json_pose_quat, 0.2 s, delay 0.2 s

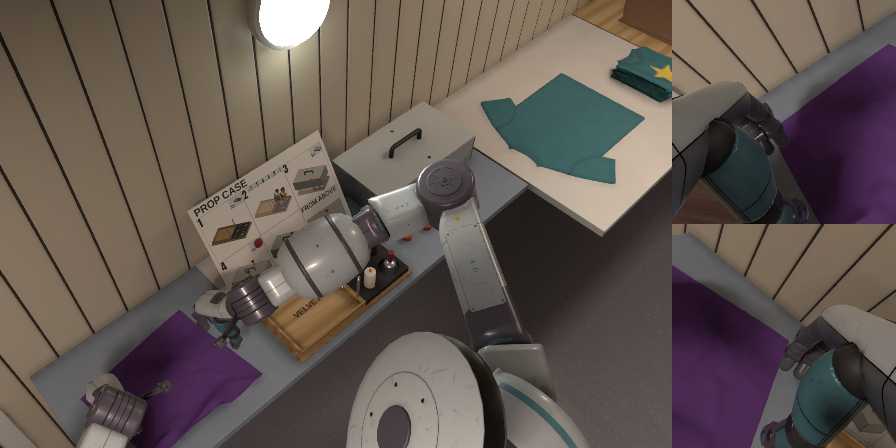R 730 -54 915, -1 -1 -100, 99 15 -1, 68, tips 21 14 153, 30 102 155, 6 102 155. L 714 217 912, -1 -1 -100, -100 -4 1, 68, tips 21 -13 153, 30 -102 155, 5 -102 154. Base. Camera -5 272 2230, 46 -44 -77, -68 -73 0
{"right": {"position": [0.730, -0.054, 0.915], "rotation": [0.002, -0.654, -0.757, 0.008], "gripper": 0.068, "thumb": [0.021, 0.014, 0.153], "index": [0.030, 0.102, 0.155], "middle": [0.006, 0.102, 0.155]}, "left": {"position": [0.714, 0.217, 0.912], "rotation": [0.007, 0.720, -0.694, -0.003], "gripper": 0.068, "thumb": [0.021, -0.013, 0.153], "index": [0.030, -0.102, 0.155], "middle": [0.005, -0.102, 0.154]}, "base": [0.000, 0.000, 0.000]}

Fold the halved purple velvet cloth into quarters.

{"right": {"position": [0.767, -0.032, 0.849], "rotation": [-0.003, -0.654, -0.757, -0.001], "index": [0.030, 0.101, 0.155], "middle": [0.006, 0.101, 0.155]}, "left": {"position": [0.734, 0.205, 0.846], "rotation": [0.000, 0.762, -0.648, 0.004], "thumb": [0.022, -0.014, 0.153], "middle": [0.005, -0.101, 0.154]}}
